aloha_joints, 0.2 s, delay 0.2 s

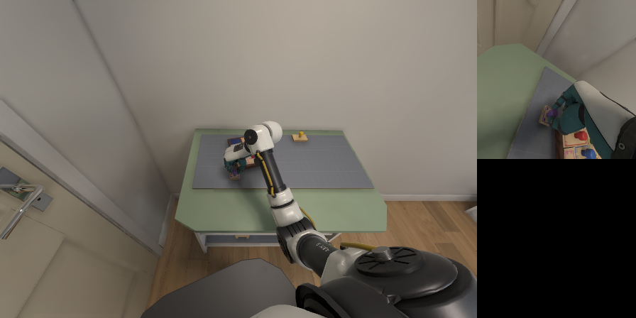R joints 25 12 106 44 -102 -43, 495 -193 56, 0 0 -100, 50 86 0, 6, tips 15 30 124, 16 58 126, 7 43 71, -10 40 63, -21 39 57. Torso joints 306. Base. Camera 98 -34 622, 60 -26 -76, -38 -93 2
[0.431, 0.202, 1.844, 0.769, -1.774, -0.750, 0.06, 0.015, 0.030, 0.124, 0.016, 0.058, 0.126, 0.007, 0.043, 0.071, -0.010, 0.040, 0.063, -0.021, 0.039, 0.057, 0.306, 0.000, 0.000, 0.000]

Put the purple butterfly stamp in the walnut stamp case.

[0.475, 0.219, 1.927, 0.737, -1.811, -0.571, 0.00, 0.016, 0.039, 0.122, 0.017, 0.048, 0.123, 0.007, 0.043, 0.066, -0.010, 0.041, 0.058, -0.021, 0.040, 0.053, 0.306, 0.000, 0.000, 0.000]
